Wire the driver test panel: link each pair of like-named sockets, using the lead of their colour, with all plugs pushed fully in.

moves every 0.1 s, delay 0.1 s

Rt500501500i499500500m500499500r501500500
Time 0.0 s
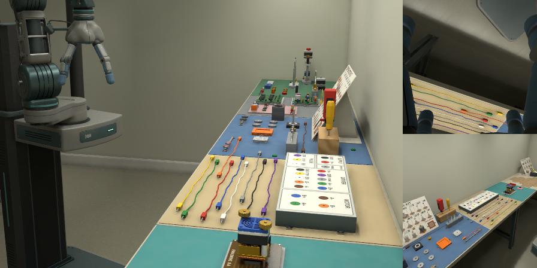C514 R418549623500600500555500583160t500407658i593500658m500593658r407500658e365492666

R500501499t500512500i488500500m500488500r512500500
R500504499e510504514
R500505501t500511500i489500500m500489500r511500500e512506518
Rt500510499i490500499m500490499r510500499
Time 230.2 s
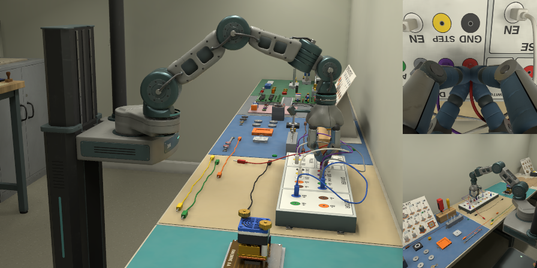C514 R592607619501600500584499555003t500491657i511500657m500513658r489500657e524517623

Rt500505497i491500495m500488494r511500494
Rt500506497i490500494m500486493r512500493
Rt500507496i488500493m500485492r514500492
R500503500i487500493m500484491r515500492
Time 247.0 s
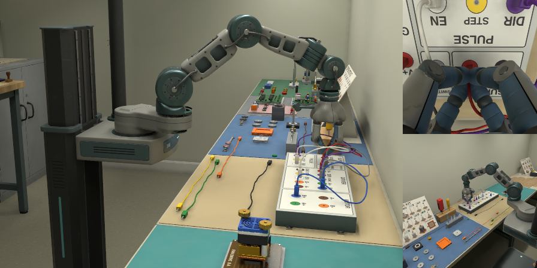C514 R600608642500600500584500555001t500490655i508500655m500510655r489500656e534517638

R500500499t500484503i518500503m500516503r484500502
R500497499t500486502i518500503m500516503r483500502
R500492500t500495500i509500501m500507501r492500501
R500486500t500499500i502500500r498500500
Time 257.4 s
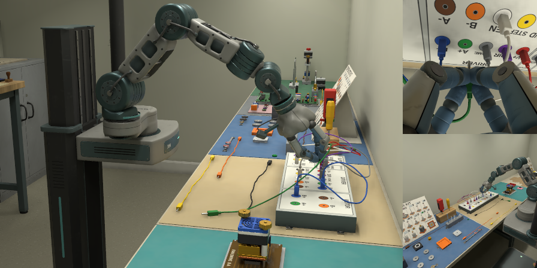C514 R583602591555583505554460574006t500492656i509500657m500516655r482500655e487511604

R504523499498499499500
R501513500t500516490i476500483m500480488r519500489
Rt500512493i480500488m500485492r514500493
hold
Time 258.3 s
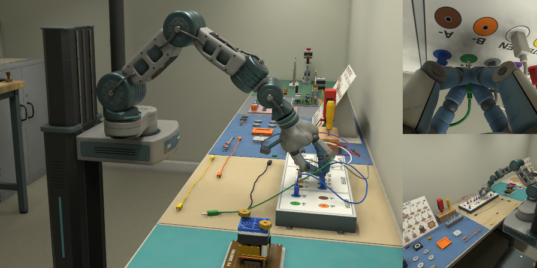C514 R584609591556583504553460575006t500492656i509500657m500516655r482500655e491514603

R503505501
R504502501t500517489i473500481
R504503500t500520487i470500477m500474483r525500484
R502503500500500501500t500522485i466500473m500471480r529500481
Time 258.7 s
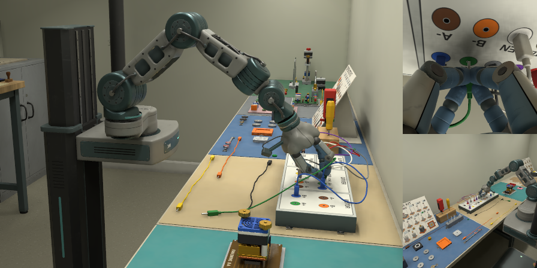C514 R585611591555583504553461575005t500492656i509500657m500516655r482500655e492515603

R498501500500500502500t500518489i472500480m500477485r523500486
R494501499500500503500t500520487i470500477m500475483r525500484
R491501498499501505500t500516491i476500483m500480488r519500489
R492501498499501508500i475500483r520500489
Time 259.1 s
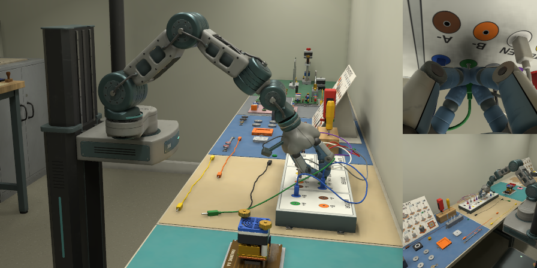C514 R583611591552585504555463575005t500492656i509500657m500516655r481500655e492514604

R497502499499500514500t500518488i471500479m500477485r524500485
R501503500499500518500t500521486i468500475m500473482r528500482
R502504500499500520500t500523484i465500472m500470479r531500479
R502504500499500521500t500524483i464500470m500469478r532500477
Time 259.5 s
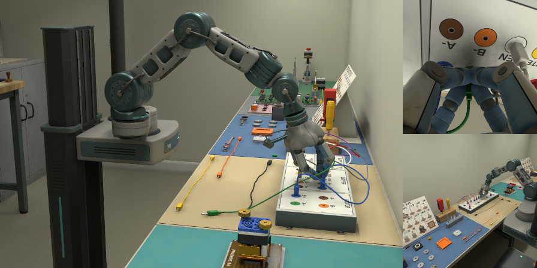C514 R582611591531595502562477575004t500492656i509500657m500515654r481500655e500515605

R503504500498500521500
R502502500498500518500t500521485i467500473m500472480r530500480
R501501500499500514500t500508493i482500486m500484491r519500490
R500500500499500509500t500491500i505500498m500501501r502500500
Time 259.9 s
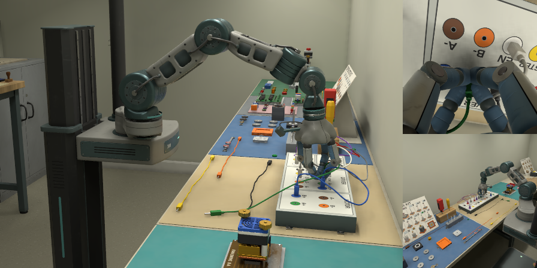C514 R583611591508600501565494576004t500492656i509500656m500515654r481500655e513520607

R500499501t500484502i515500501m500509503r495500502
R500498500500500502500m500509503r495500502
R502494500500500502500m500509503r495500502
R506491500500500503500m500507503
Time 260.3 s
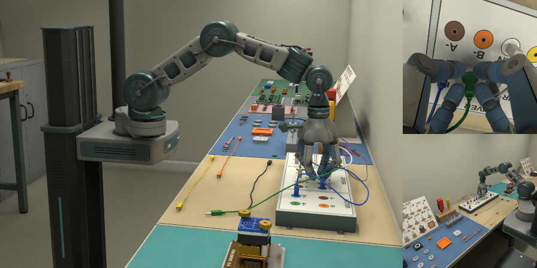C514 R583610591503600501566498575027t500477657i522500657m500523657r477500657e515520607

R511491501m500505502
R511495501500500502500
R506497500
R502499500m500498499
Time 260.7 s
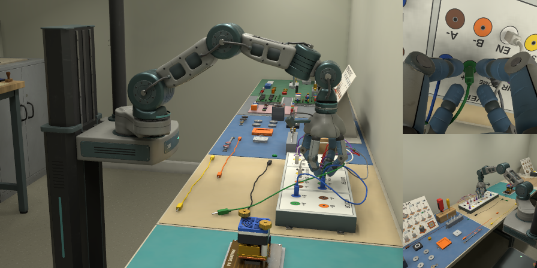C514 R586607591500600501565500576032t500476658i524500658m500527659r476500658e519522608

Rm500497499
Rt500505500i495500500m500492499r505500500
Rr506500500
Rt500505500i495500500m500494500
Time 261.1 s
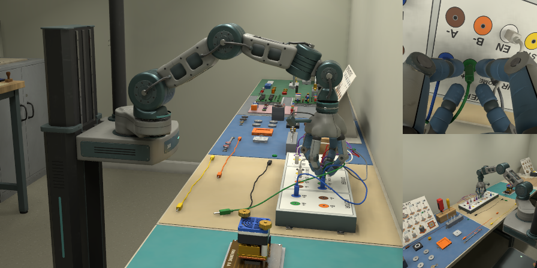C514 R586607591500600500566500576023t500479658i521500658m500521658r479500658e519522608

Rt500505500i495500500m500494500r506500500
Rt500505500i495500500m500494500r506500500
Rt500505500i495500500m500494500r506500500
Rt500506500i495500500m500494500r506500500
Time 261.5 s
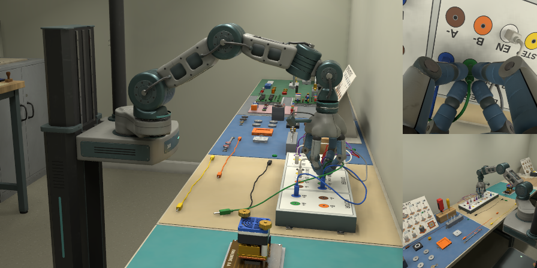C514 R586607591500600500566500576012t500485658i515500658m500515658r484500658e519522608

Rt500506500i495500500m500499499r501500499
R500501500t500504500i495500500
Rt500500499i497500500
Rt500506496i491500495m500488495r512500495
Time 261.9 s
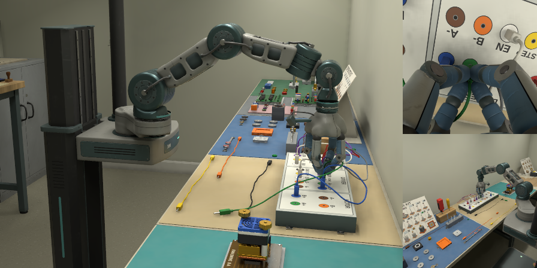C514 R586607591500600500566500576008t500488658i512500658m500515658r485500658e519522608

hold
hold
Rt500506498m500490496
Ri492500496m500489495r511500495
Rt500507497i491500495m500488494r512500494
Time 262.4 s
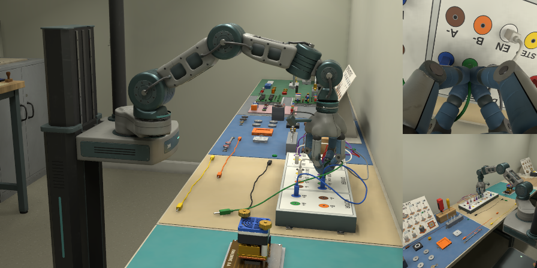C514 R586607591500600501566499576002t500491657i509500656m500512657r488500658e519522608

R500503500t500507496i490500494m500487493r514500493
Rt500508495i489500493m500486492r515500492
Rt500509495i488500493m500484491r516500491
Rt500510495i487500493m500483491r517500491
R499505500t500510494i486500492m500482490r518500490e499506498
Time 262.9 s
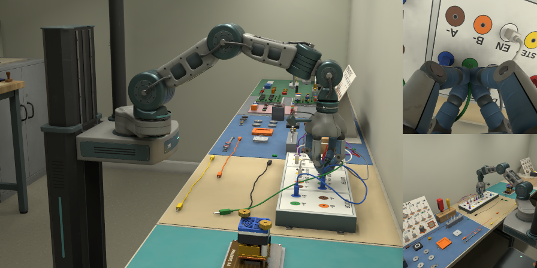C514 R587607591500600500566499576001t500491657i509500656m500511657r488500657e519522608

R499507500t500511494i485500491m500481489r519500489e501506498
R499510499t500512493i484500490m500480488r520500488
R500513499i483500489m500480488r521500487
R499515499t500513492i482500488m500479487r522500486
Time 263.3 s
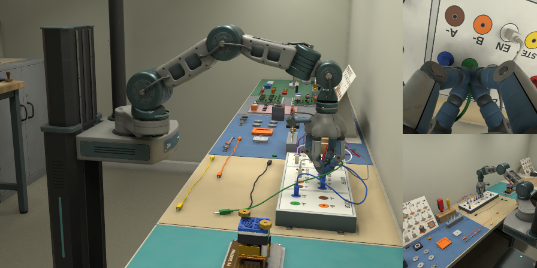C514 R587607591501600500565499576000t500491656i508500656m500510657r489500657e519523608

R499517499i481500488m500478486r523500486
R500514500t500514492i480500487m500477486r524500485
Rt500515491i479500486m500476485r525500484
Rt500516491i478500485m500475484r526500483
Rt500516490i477500484m500474483r527500482
Rt500517489i476500483m500473482r528500481
R500513499t500515491i478500485m500476484r525500483
R500509499t500504496i492500493m500489492r512500491
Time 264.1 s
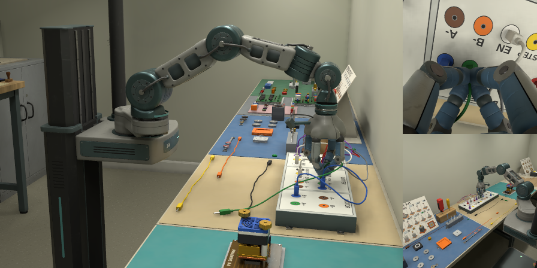C514 R586608591501600500566499576000t500491656i508500655m500510656r489500657e519523608

R500506499t500489500i509500500m500507499r494500498
R500502500t500483501i517500502m500515501r486500500
R500499500t500482502i518500503m500517502r484500501
R500495500t500490502m500515503r484500503
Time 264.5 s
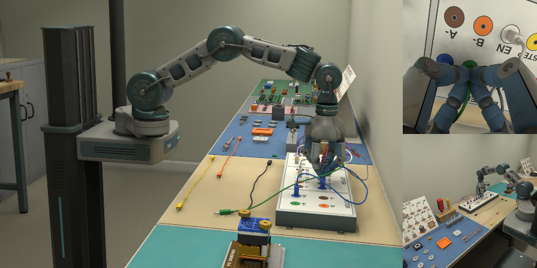C514 R586609591500600501566499576019t500480656i518500656m500518656r483500656e519523608

R500490500t500497501i505500501m500506501r489500502
R501483500m500501500r492500501
R499476499t500501500i499500500r495500501
R495469498499500501500r498500501
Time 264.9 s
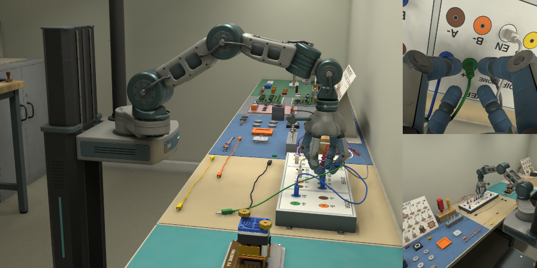C514 R586603591500600501566500576034t500474658i526500657m500527657r470500658e518520608

R485469493498499504500m500499500r502500500
R469478486498497508500r505500500
R457489481498496510500r506500499
R453495479498496511500
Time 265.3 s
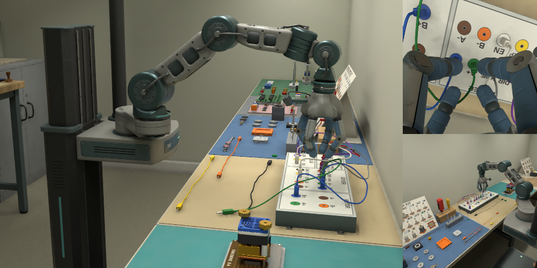C514 R577592587493600498563506577033t500474657i526500657m500526657r471500658e513514609

R452498479497496512500
R452500479497496512500
R452502479497496512500
R451504479497496512500
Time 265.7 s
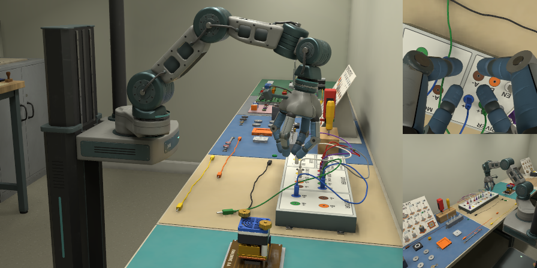C514 R556591577478597494557518580032t500474657i526500657m500526657r474500657e509509610

R452507480497496512500
R453512480498496512500
R454519480498496512500
R456524481498496511500
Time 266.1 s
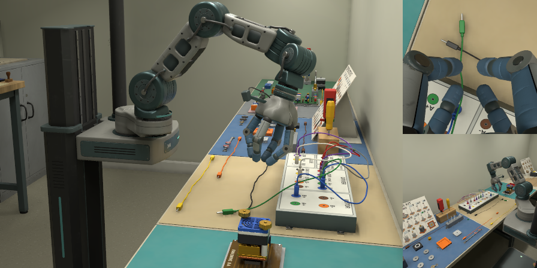C514 R536594568464593490548528583032t500474657i526500657m500526657r474500657e507508608

R460527483499496510500e497510488
R467528485499497509500
R476527489499498507500
R486524494499499504500
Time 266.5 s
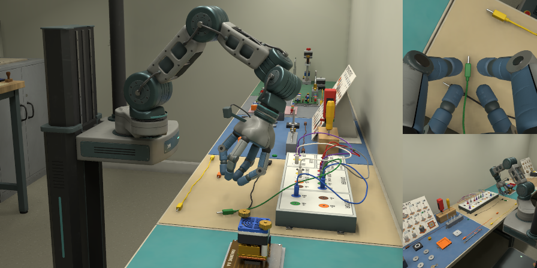C514 R520606561451586486540536585032t500474657i526500657m500526657r474500657e507512603

R494517498499499502500
R498508499
R500502500
hold
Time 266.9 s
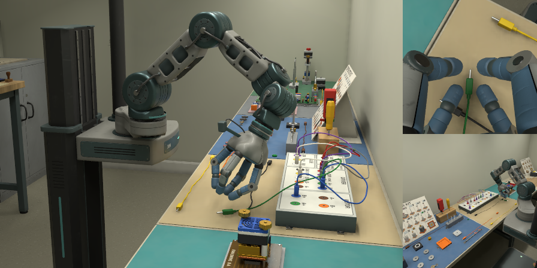C514 R517612560449585485537537585032t500474657i526500657m500526657r474500657e508514602

hold
R503518500501506497500
R505534500501510495500
R504531499501508496500
